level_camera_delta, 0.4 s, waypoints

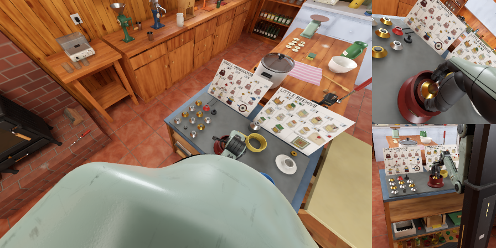R 275 743 307, 1 100 -1, 60 1 80, 61, tips 19 16 149, 31 95 150, 8 98 149, -13 50 67. Base. Camera 852, 0 85 52, 100 0 0

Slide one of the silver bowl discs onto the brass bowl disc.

R482429510500494501501t501500500i500501500m500499500r500498510 B500500500
